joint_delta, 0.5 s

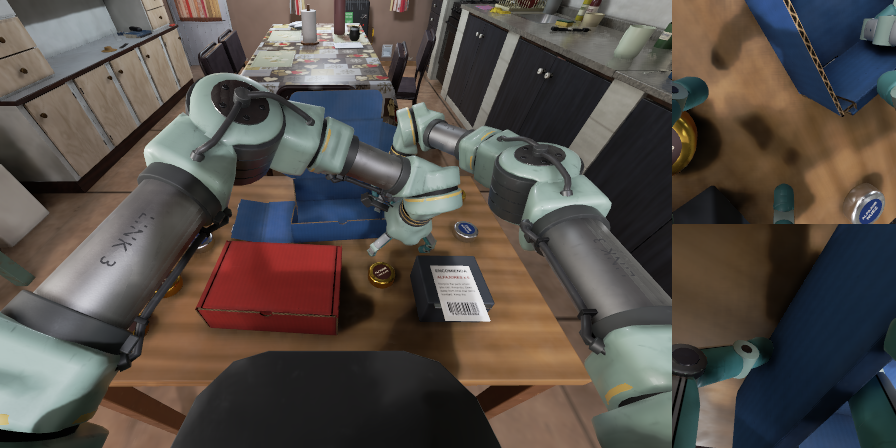R joints 89 12 -103 40 -97 90 85, 666 -121 22, 1 19 -98, -6 98 19, 3, tips 0 -17 143, 5 3 142, -5 3 143. L joints 104 -13 -116 82 -120 78 80, 529 -138 52, 43 2 -90, 90 7 43, 122, tips 0 76 144, 57 -33 147, -57 -33 147. Torso joints 260. Base. Head 0 45. Camera 103 -1 518, 71 0 -71, 0 -100 0

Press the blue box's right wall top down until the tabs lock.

R498495500488503505492510t500518491i476486480m524486480 L478510494484522495474486t500477505i500500500m500500500 B500500500
